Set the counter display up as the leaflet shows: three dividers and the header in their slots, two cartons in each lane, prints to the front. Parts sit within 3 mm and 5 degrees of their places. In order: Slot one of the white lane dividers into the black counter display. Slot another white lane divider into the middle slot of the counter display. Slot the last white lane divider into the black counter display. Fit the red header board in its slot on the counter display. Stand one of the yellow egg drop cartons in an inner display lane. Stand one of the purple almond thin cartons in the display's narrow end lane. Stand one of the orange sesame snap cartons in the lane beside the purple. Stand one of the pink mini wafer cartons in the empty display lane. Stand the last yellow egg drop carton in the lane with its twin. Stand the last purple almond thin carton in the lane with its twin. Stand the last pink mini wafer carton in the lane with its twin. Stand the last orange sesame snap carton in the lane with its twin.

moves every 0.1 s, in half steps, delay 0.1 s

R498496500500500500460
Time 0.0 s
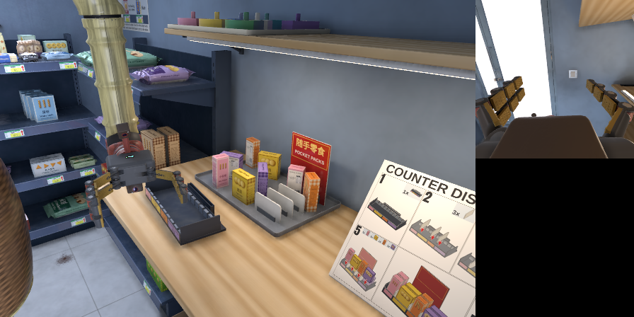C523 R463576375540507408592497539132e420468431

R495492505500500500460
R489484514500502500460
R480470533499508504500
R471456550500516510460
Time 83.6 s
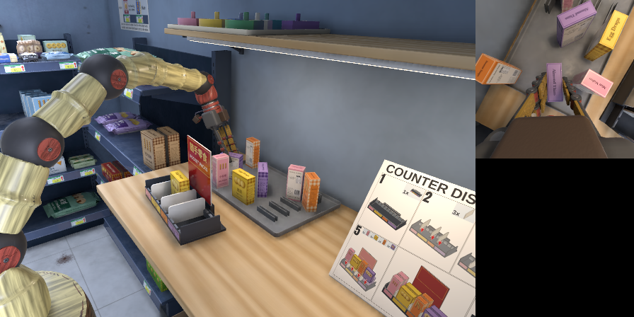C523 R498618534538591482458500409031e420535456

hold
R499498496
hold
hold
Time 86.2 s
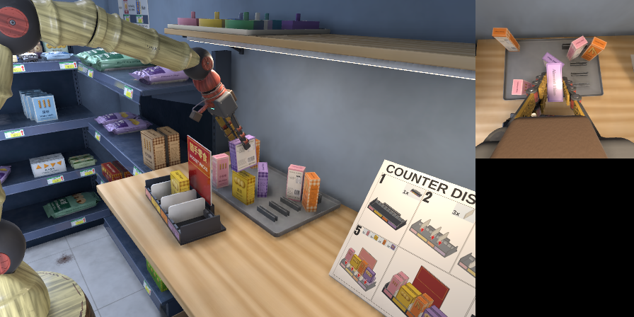C523 R506589489540587529565495424031e400503402

R492500440493454503500
R491502437493452503500
R487504435493448505500
R485504432493444505500
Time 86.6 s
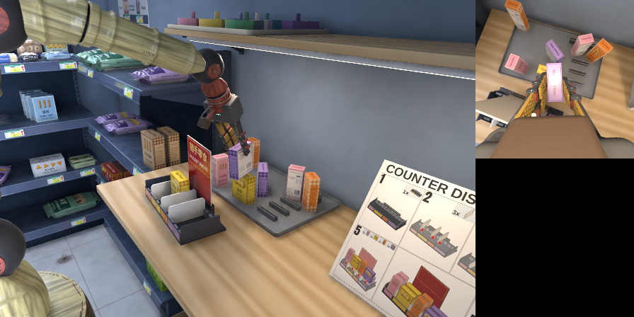C523 R504590479529589536584494446031e399503398

R484506430493440505500
R480508429495436503500
R474510428495430503500
R467512431495428505500
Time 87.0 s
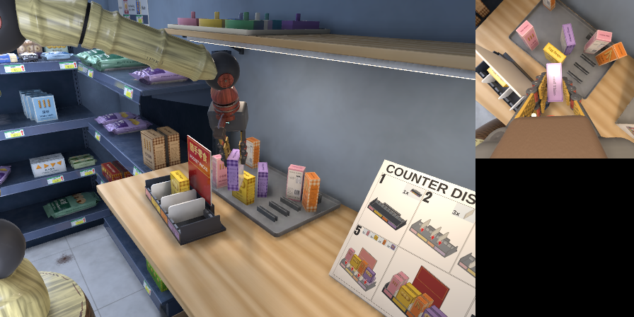C523 R501591465510591540599496486031e402503395

R460514438493430505500
R448516450495436503500
R438518463497442504500
R430518482499458504500
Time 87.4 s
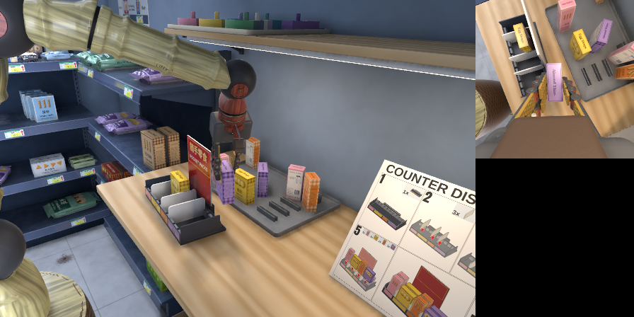C523 R493595453488592538594499533031e405504394

R431518498500474502500
R444514508
R462506510500496500500
R481500505
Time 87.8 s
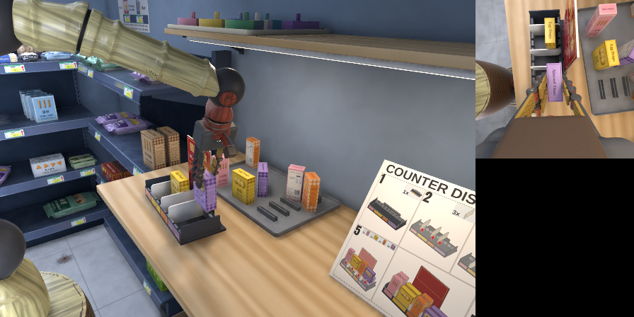C523 R480599452480592534585499552031e400503393

hold
hold
hold
hold
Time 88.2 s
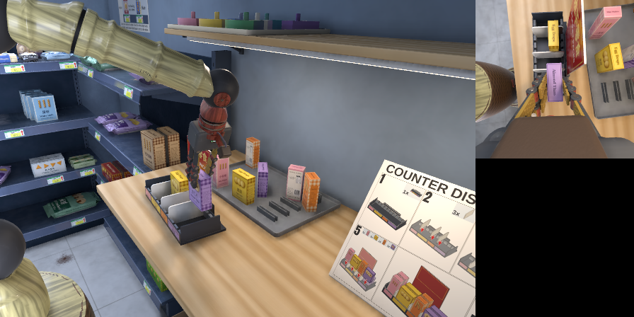C523 R478599452479591534585500553031e400503393

R498498500
R498498502
hold
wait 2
R496506497502502500500
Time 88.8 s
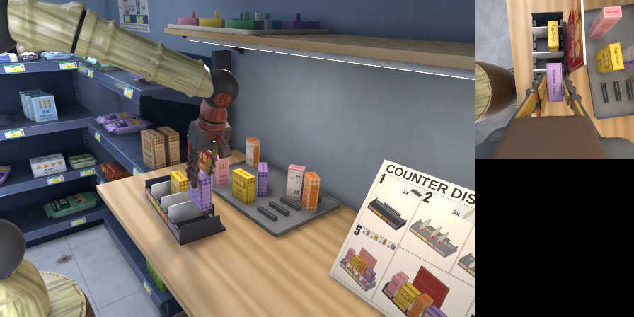C523 R478599453479591534585500553031e400503393

R496518497
R496538497
R500552498
R500562498e529504511
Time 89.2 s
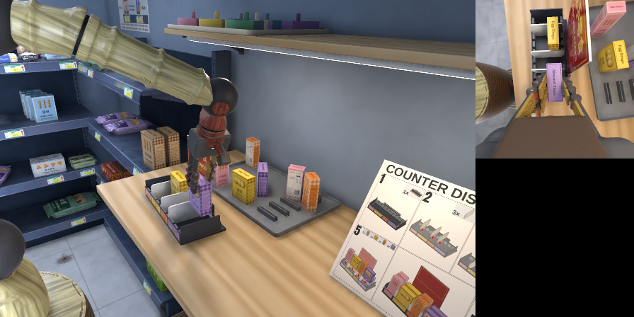C523 R478605452479591535586500552031e401503393

R500558498
R498542498
R496524497500500498510
R498508498500500498509
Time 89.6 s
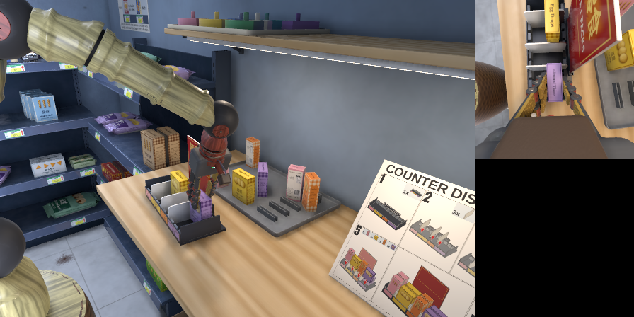C523 R478617452479591535585500552031e406505395

hold
hold
R498496500
R498496500
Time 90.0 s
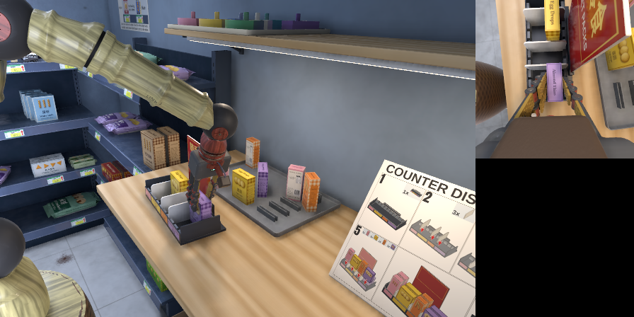C523 R478617452479591535585499552040e406505395

hold
hold
R501484494
R504470487
R510446477
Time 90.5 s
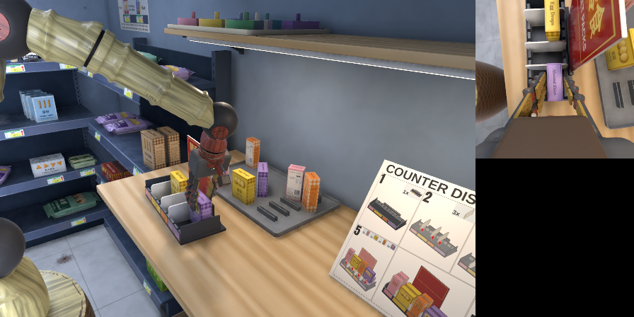C523 R478615452479591535585499552040e405505395

R515432472
R530432477
R549446488
R574462505500504502500
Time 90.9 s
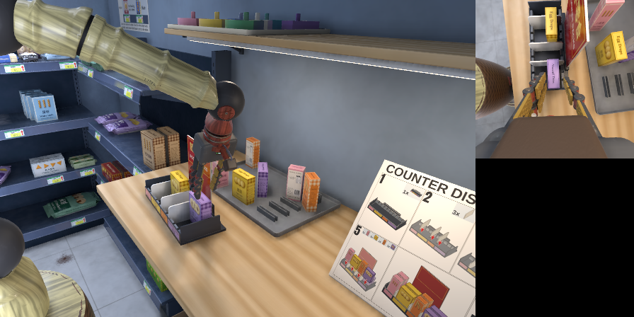C523 R483603447480591536586499552040e403503392

R594474519500510502507
R605488527502516500500
R606498531502520500500
R606504535502522500500
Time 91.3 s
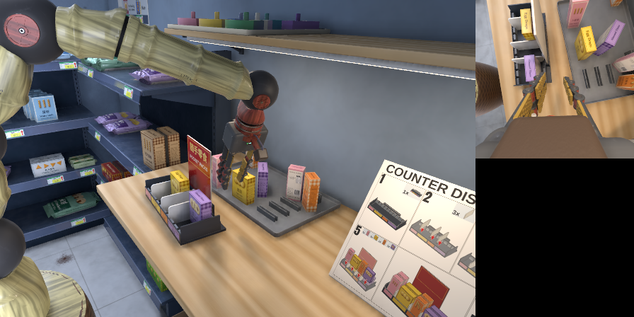C523 R505599452482591537590500543040e421508397

R607506539502522500500
R606508541502522498500
R605510541502522498500
R605506541502522498500
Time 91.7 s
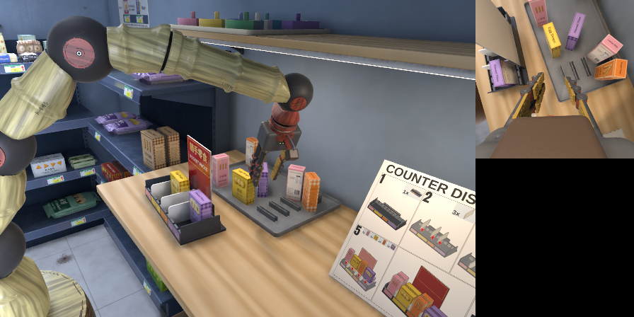C523 R528600460487591540595501530047e438517402

R605506541502522500500
R604500543500520498500
R600498544500516498500
R586492540499510496500
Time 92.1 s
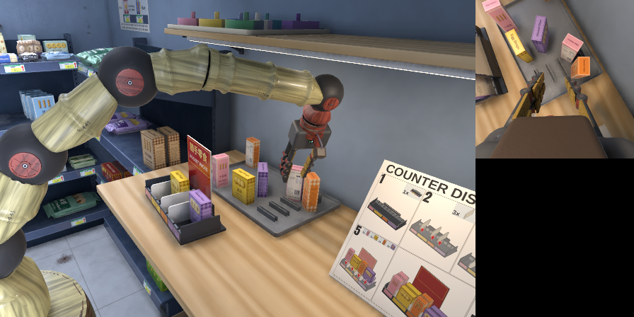C523 R547601467491591541598502518047e451526406

R573490533499506496500
R550488525
R530492515500502498500
R511494508500502498500
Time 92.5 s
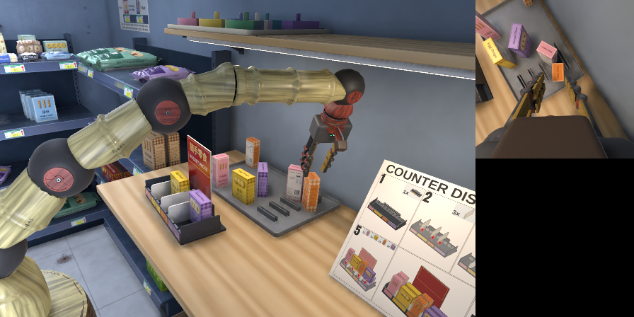C523 R561600473493591540599501515047e465543412

R502496502
hold
hold
hold
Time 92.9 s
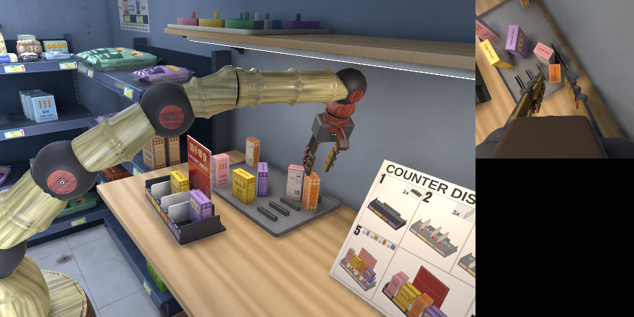C523 R562600473494591540599500514047e466543412

hold
R494496501
R494496501
hold
hold
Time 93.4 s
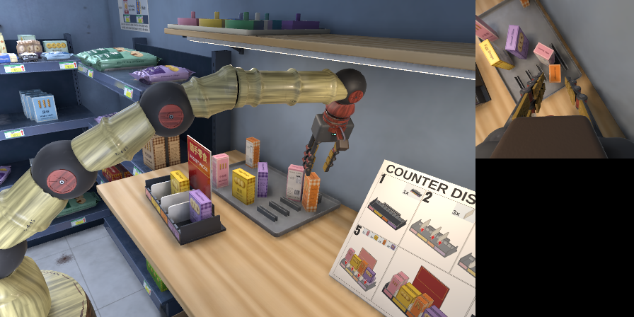C523 R562600473494591541599500514047e466543413

R495506503
R494516509
R493532517
R494542521
R494546521
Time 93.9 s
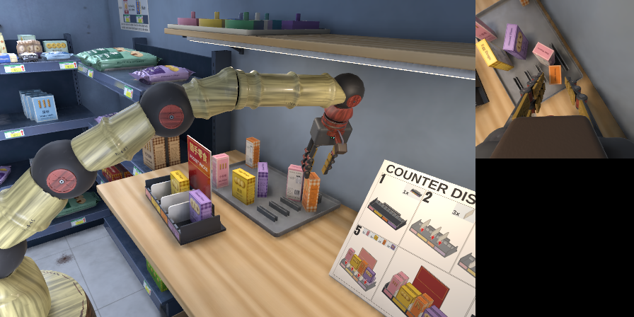C523 R561605476494591541599500514047e466544414

R495538517
R496524513
R495512507
R495506503
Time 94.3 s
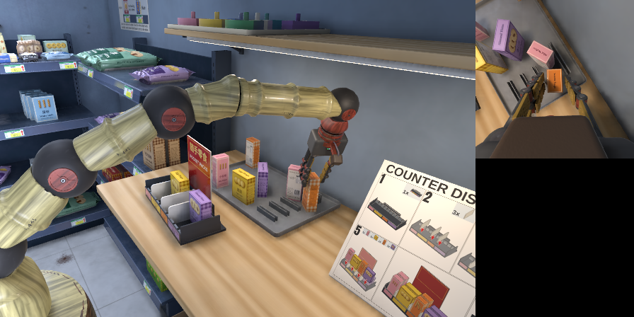C523 R561612479494591541599500514047e466545415

R496500501
hold
R496496499500498500478
hold
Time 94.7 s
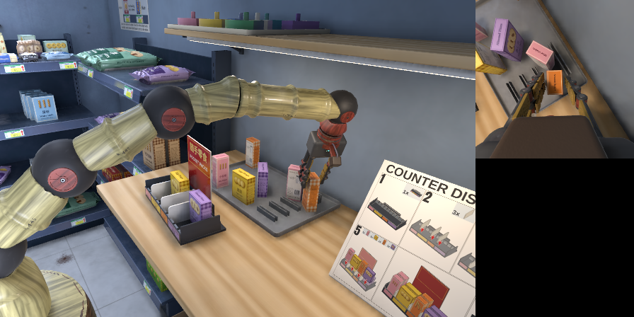C523 R561613480494591541599500514047e466545416

hold
hold
hold
hold
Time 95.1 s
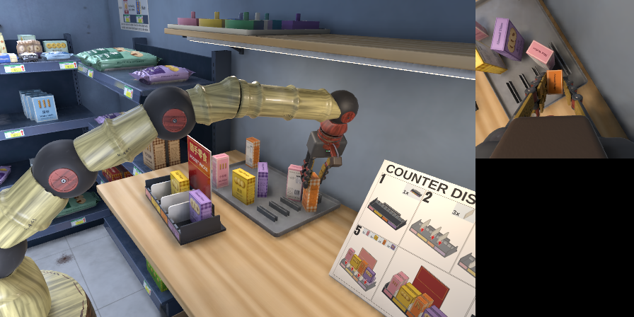C523 R561613480494591540599500515031e466546416

hold
hold
R496496499500500500492
hold
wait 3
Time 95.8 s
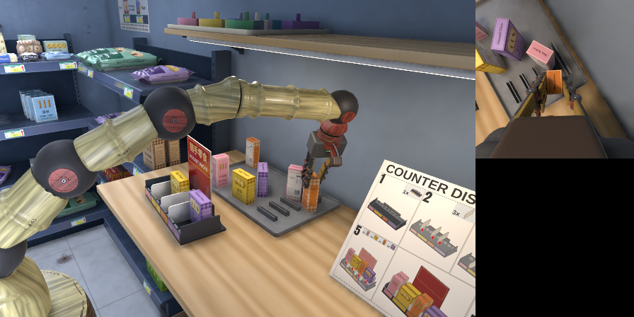C523 R561613479493591540599501515031e466546416

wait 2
R496484499
R496470499
R494454499
R487450494
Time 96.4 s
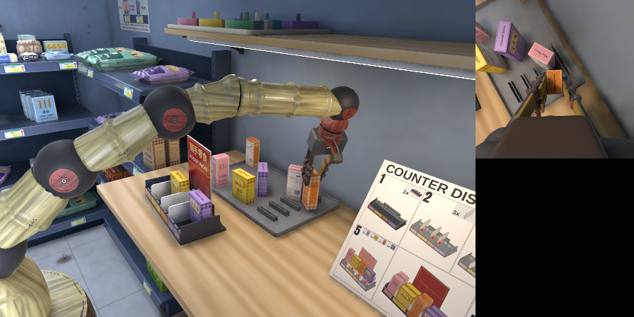C523 R561609479493591540599501515031e466545415

R471454483504500501500
R451464469506500501500
R426472457506498499500
R407476451506496499500
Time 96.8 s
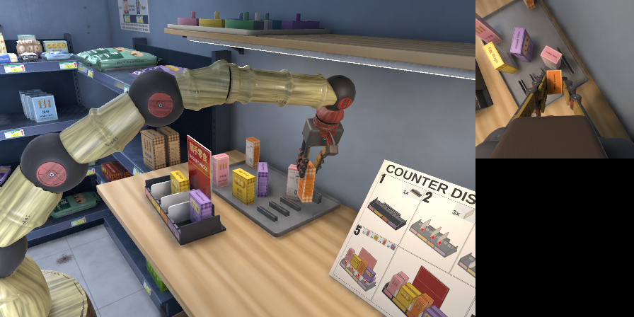C523 R552602474494590544599500515031e456533410

R397478451504492501500
R397478453500488500500
R398476456498486500500
R398474458498484502500
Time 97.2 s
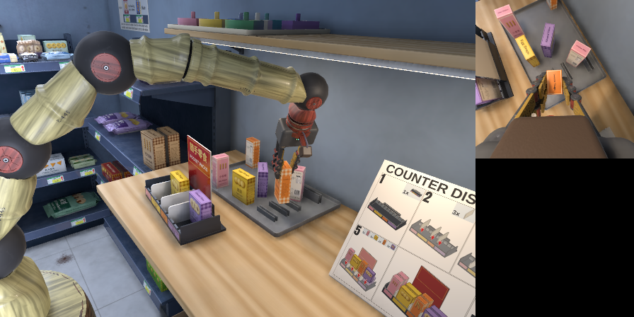C523 R532598464492589545598498521031e438517402

R397468460496484501500
R397466462494482501500
R394462465494482501500
R394462469494482501500
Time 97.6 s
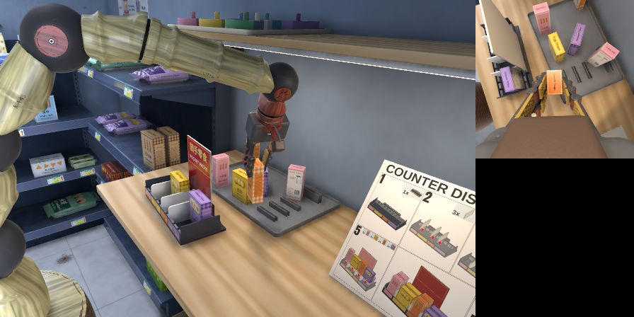C523 R513593457488590543595498531031e425510398

R395462475494482501500
R394462481493482503500
R392468493495480503500
R395474508495480503500
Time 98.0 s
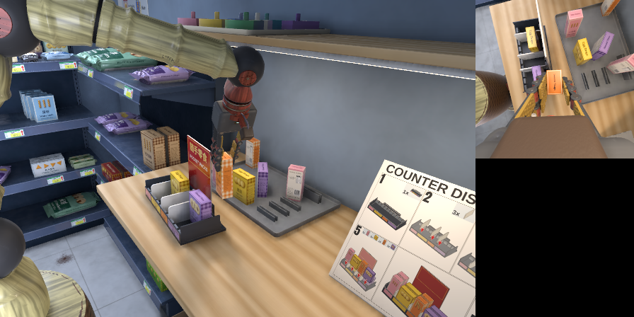C523 R492586453483591538591499542031e408503394

R405484530498482502500
R418492549498486502500
R437500560500492502500
R453504559
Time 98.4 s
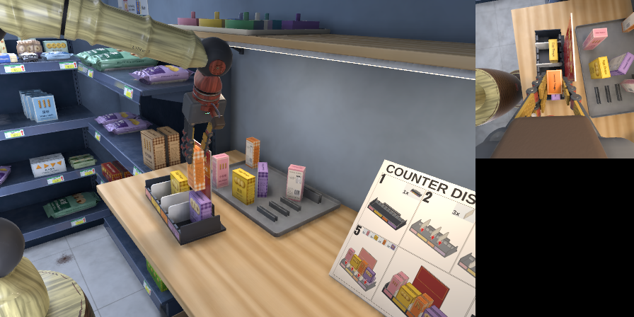C523 R472584461479592534586500552031e394501392

R470504545502498500500
R483502529
R492498513
R497496504
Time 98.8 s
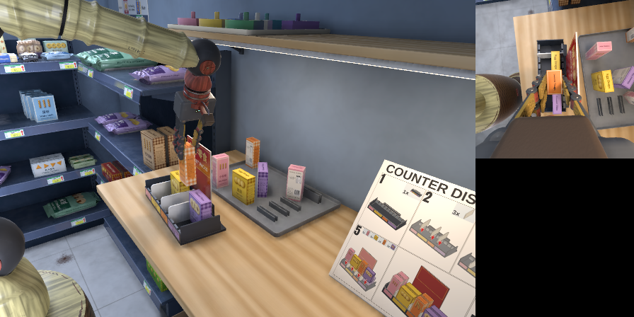C523 R467586469479592534585500553031e394501393

hold
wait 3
R503496496
hold
hold
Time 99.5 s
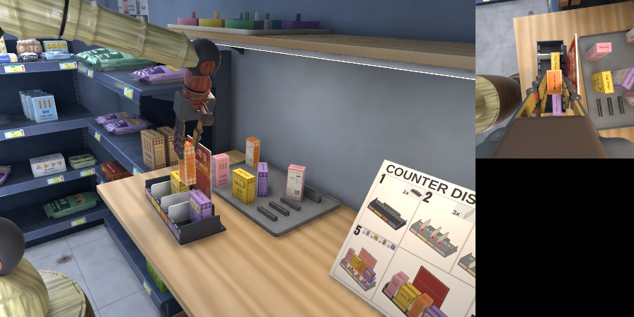C523 R468585469479592534585500553031e394501393

hold
R501504496
R503514496502502502500
R503526496
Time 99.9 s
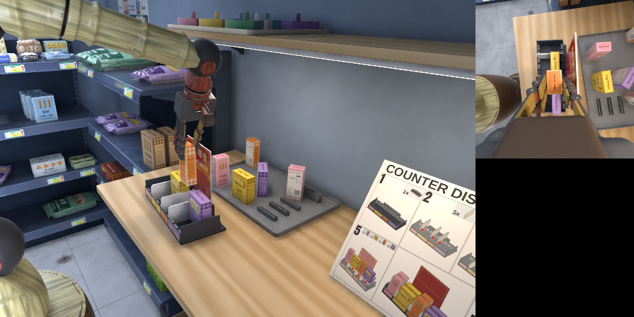C523 R468587468478591534585500552031e394501393

R502534498
R500548498
R500560498
R499566496
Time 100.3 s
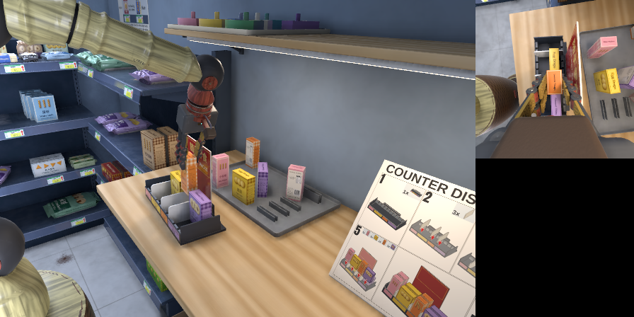C523 R469597469478591535585501552031e397502395

R499564496
R498556498
R500546498
R500530498
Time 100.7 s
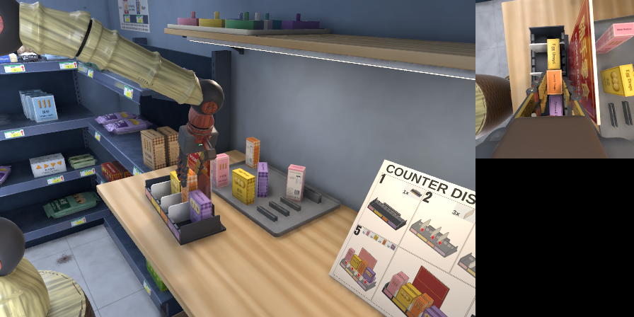C523 R469610468478591535585501552031e401504397

R500516498500500498510
R498504498500500498509
hold
hold
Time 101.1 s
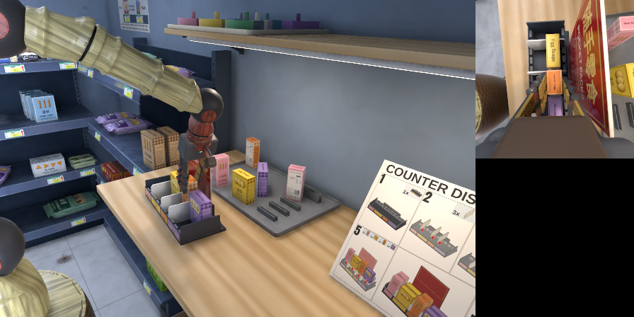C523 R469612468478591535585500552031e401504397

R500498498
hold
hold
hold
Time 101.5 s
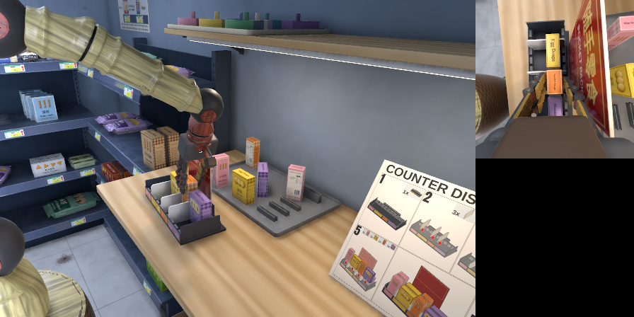C523 R469612468478591535585500552040e401504397

R501486494
R506472489
R509458483
R509454481
R505456483
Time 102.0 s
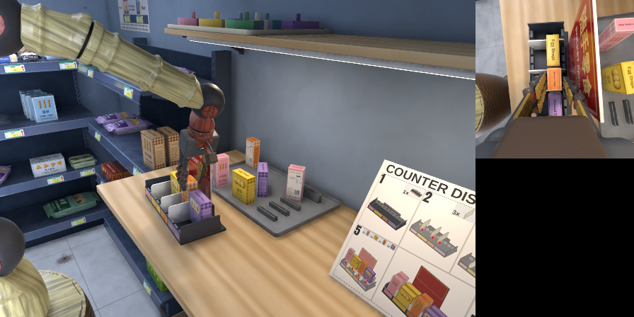C523 R470607466478591535585500552040e399503395

R500462486
R486460489
R468452494
R449440511
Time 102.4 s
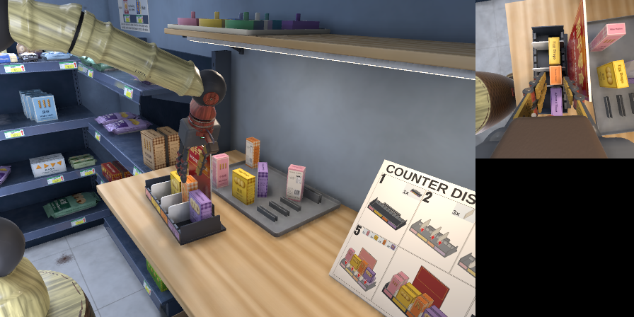C523 R470600464478591535586500552040e397502394

R442432530502498500525
R446432553504498503500
R457434572504498503500
R467440584504498503500
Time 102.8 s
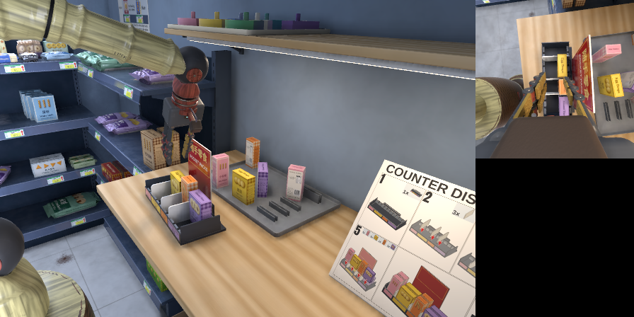C523 R458586471478591536585500552040e388500391

R472442589504498503500
R476446589503498505500
R480448590506498503500
R486456581
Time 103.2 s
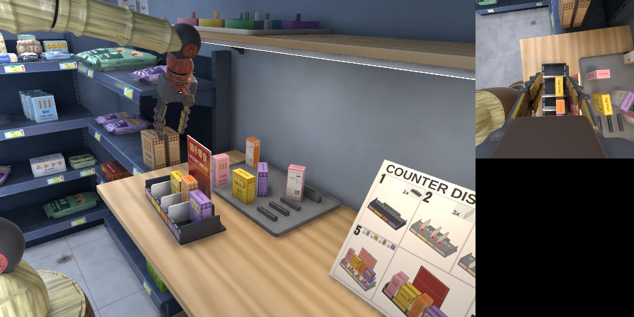C523 R453575490476590537585500553063e392500396

R489464565
R492472545
R495480528
R498490510
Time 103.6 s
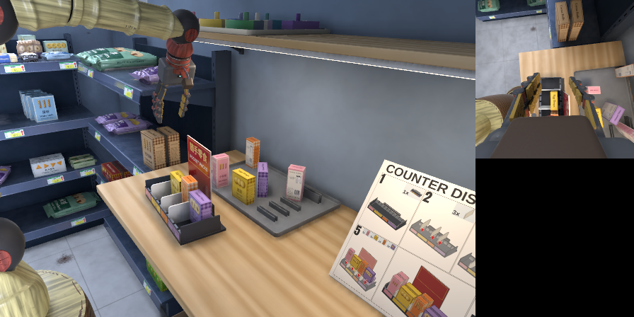C523 R451568503476590537584500554065e395501401

R500494502
hold
hold
B499497500
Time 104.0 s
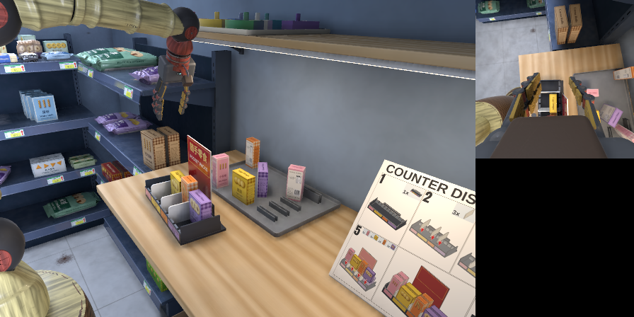C523 R451568504476589538584500554065e395501401

B495489500
B489476500
B484464499
B479454499
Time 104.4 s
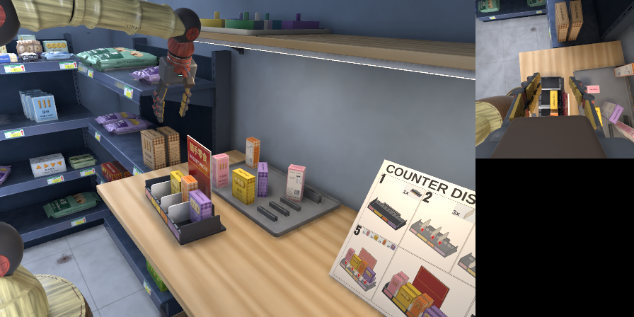C523 R454568495476589538584500554065e398501392

B477448499
B475445500
B476447499
B478451499
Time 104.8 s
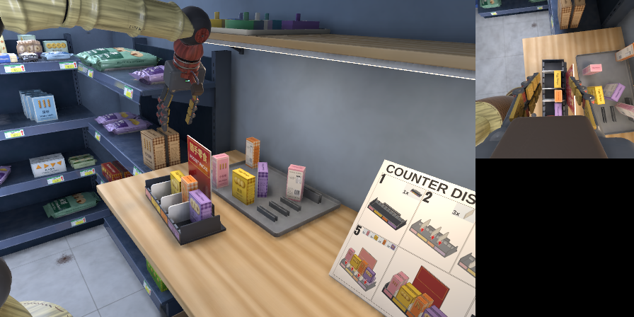C523 R462568472476589538585500553065e406501370

B482459499
B486470500
B492483500
hold
